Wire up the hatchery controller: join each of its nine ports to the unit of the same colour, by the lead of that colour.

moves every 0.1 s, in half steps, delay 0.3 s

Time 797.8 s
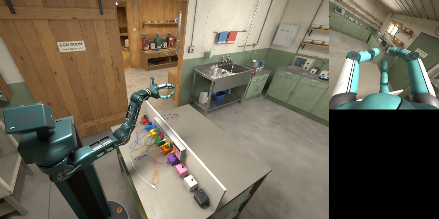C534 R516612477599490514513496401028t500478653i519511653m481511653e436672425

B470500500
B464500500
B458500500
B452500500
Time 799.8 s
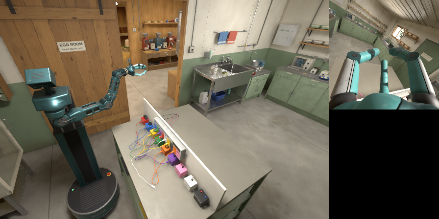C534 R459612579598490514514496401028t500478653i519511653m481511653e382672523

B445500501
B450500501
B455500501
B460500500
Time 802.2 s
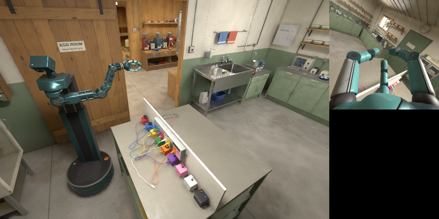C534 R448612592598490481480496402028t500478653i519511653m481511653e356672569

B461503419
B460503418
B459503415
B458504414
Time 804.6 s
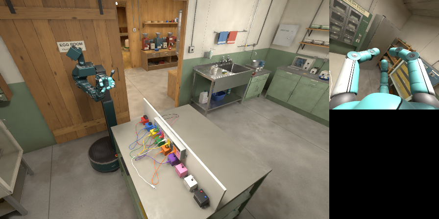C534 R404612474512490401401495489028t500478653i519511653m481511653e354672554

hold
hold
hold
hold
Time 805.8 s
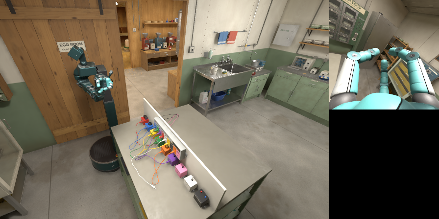C534 R401612472508490401400496492028t500478653i519511653m481511653e354672554

B476500506
B470499509
B464499510
B458499510
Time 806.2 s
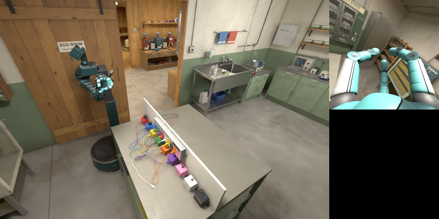C534 R405612474507490401400496493028t500478653i519511653m481511653e359672556

B453499509
B448498509
B443498509
B439498507
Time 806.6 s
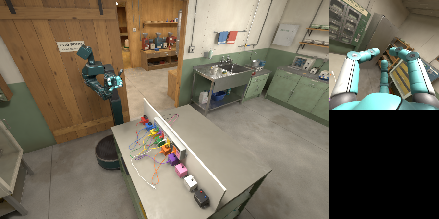C534 R422612482508490401400496492028t500478653i519511653m481511653e375672564

B435498505
B432498505
B430498503
B428498502
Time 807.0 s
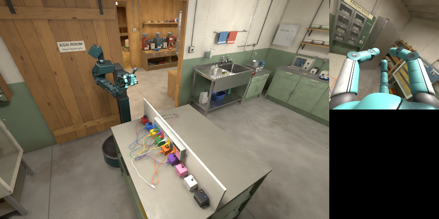C534 R448612496510490401401496490028t500478653i519511653m481511653e400672577

B426499502
B425499501
B425499502
B425499503
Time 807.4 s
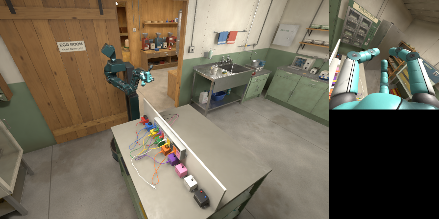C534 R474612509512490401401496489028t500478653i519511653m481511653e420672588

B426499502
B428499502
B430499502
B432499502
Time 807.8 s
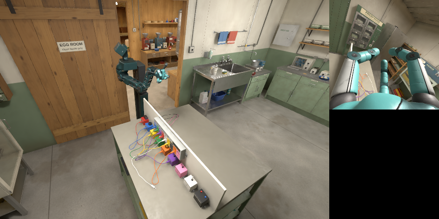C534 R507612528513490401401495488028t500478653i519511653m481511653e456672607

B436499502
B439499501
B444500501
B448500501
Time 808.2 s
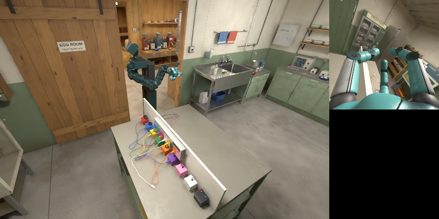C534 R534612543514490401401495487028t500478653i519511653m481511653e482672622

B453500502
B458500502
B465500501
B471500501
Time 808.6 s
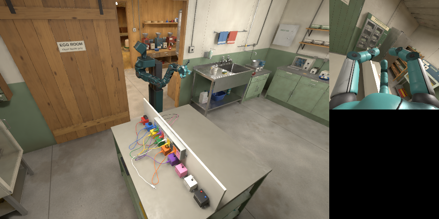C534 R555612555514490402401495486028t500478653i519511653m481511653e502672633

B477500501
B483500501
B490500501
hold
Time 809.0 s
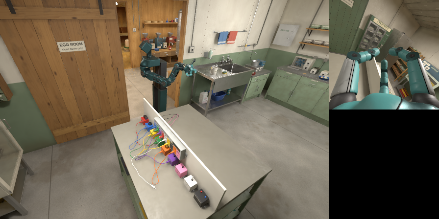C534 R567612561515490402401495486028t500478653i519511653m481511653e514672640

hold
R494502498 B500500500
R492516501503502500500
R489536504506504502500
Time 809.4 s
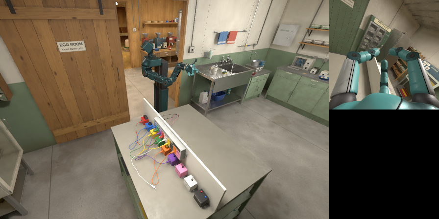C534 R568612562514490402401495486028t500478653i519511653m481511653e516672641

R485564505510506506500
R473586504513508506500
R466600503516510506500
R463604503518512507500
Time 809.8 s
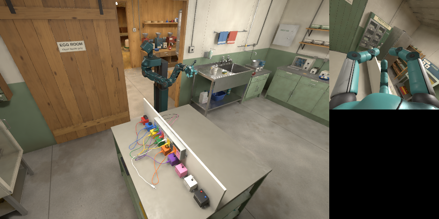C534 R566619563512494401401494488028t500478653i519511653m481511653e515678642

R466606506518512507500
R468606507518512507500
R468606504518510507500
R466604503516510509500
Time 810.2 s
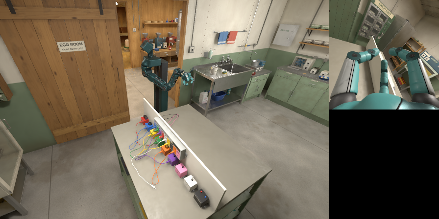C534 R558641563505506400401490494028t500478653i519511653m481511653e513692644

R466606503518512507500
R466604506518512507500
R466604506518510507500
R468606504518510507500
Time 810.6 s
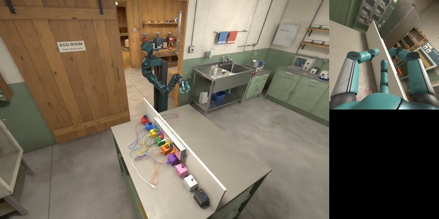C534 R551664564497519402401485501028t500478653i519511653m481511653e509705647

R466606503518512507500
R466606503518512507500
R465606504516510509500
R466606506516510509500
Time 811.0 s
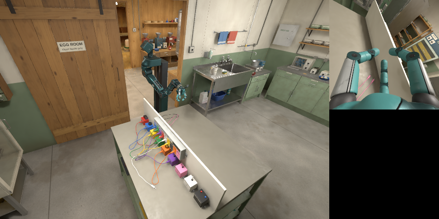C534 R544687565488531406402479506028t500478653i519511653m481511653e503716651

R468604504518510507500
R468606504518510507500
R466606503518512507500
R466606503518512507500
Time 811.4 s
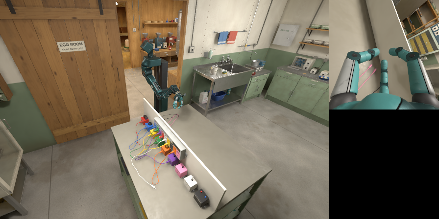C534 R537707566480539410404473510028t500478653i519511653m481511653e498723654

R466606503516510506500
R466606506516510506500
R469602505516510506500
R471594504515508507500
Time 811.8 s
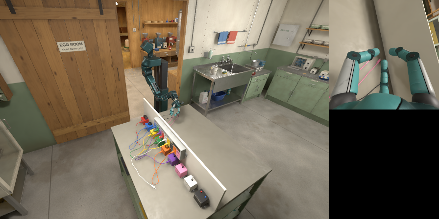C534 R529733567470550419407466514028t500478653i519511653m481511653e491731659

R476572503513506506500
R483550501509504502500
R492524501504502501500
hold
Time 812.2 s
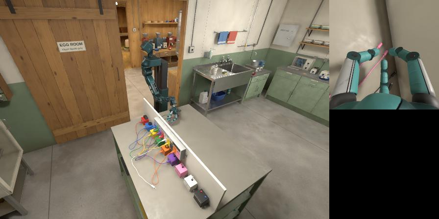C534 R523753568462556427410460516028t500478653i519511653m481511653e488734661

R502500501
hold
hold
hold
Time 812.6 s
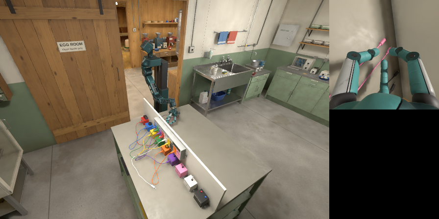C534 R521756568461558428410459516028t500478653i519511653m481511653e487735661

R500498500
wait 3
R493504481
R486512461
R477518446500498500500
R474520444500496500500
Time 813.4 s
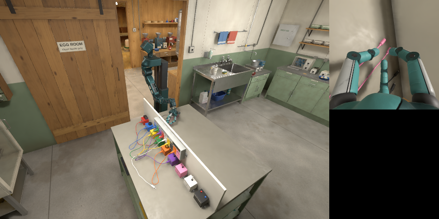C534 R521756567461557428410459516028t500478653i519511653m481511653e487734660

R478522452
R483522464500498500500
R490520478
R493518486
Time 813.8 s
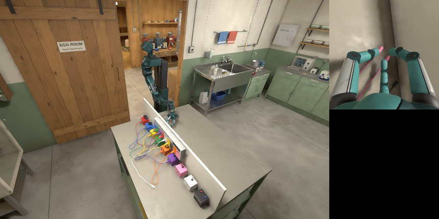C534 R517761556462558428410459515028t500478653i519511653m481511653e486731654

R498518496
R500514500t500503500i497498500m503498500
R499510502t500509500i495497500m508496500
R499508502t500510500i495497500m509495500
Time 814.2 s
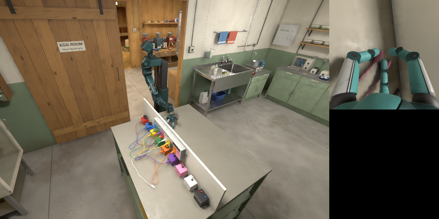C534 R515764552462557427410459514028t500478653i519511653m481511653e485730652

R499508502t500505500i494497500m505497500
R500508500t500499500i494497500m500500499
Rt500503498i496498497m505497497
Rt500504498i497498497m506497497
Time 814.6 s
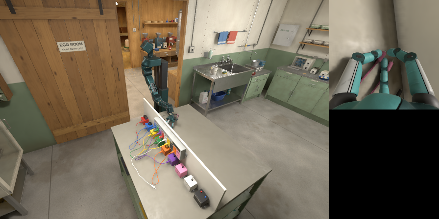C534 R515766552462557427410459514014t500486653i514508653m487508653e485730652

R500504500
hold
R500502500
hold
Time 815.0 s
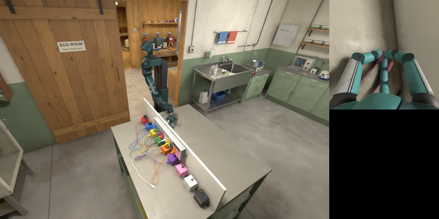C534 R515766552462557427410459514010t500486652i509505650m487507652e485730652

hold
R500500500t500504498i499499499
R500496500t500505498
R500492500t500504499i499500500
R500490500i501501501m505497498
R500486500
R500484500
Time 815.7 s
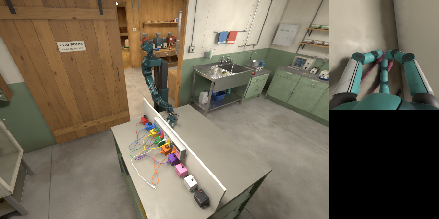C534 R515766552462558427410459514009t500486652i508505650m487507652e485730652

R500480500
R499476502
R499464504
R498448509
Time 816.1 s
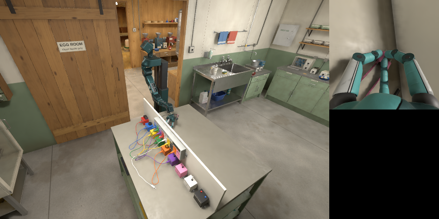C534 R515763552462558427410459514010t500486653i509505651m487507653e485730652

R499436517500498500500
R501430527498496499500
R513432540497490500500
R527436552494484500500
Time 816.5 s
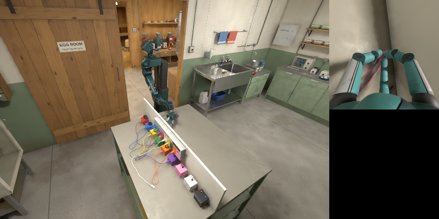C534 R515754554463558427410459514010t500486653i509505651m487507653e485730652

R543444560492476501500
R555450568489470501500
R561454573489466501500i499500499
R563454574489464501500t500505498i499499499m506496497
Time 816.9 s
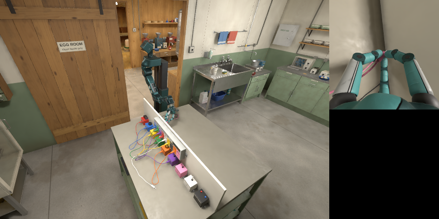C534 R519740563470555422409460506010t500486653i509505651m487507653e486733657

R561454573489464501500
R562454572490464499500
R562456572490464499500
R562456572488464498500
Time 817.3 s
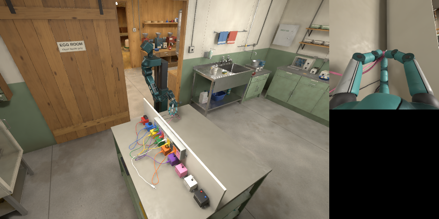C534 R532730578492548413410459486009t500486653i509505650m487507653e487737664

R562454572487464500500
R564454573489464501500t500503498i501501501m505497498
R562454572490464499500
R561452570490466499500
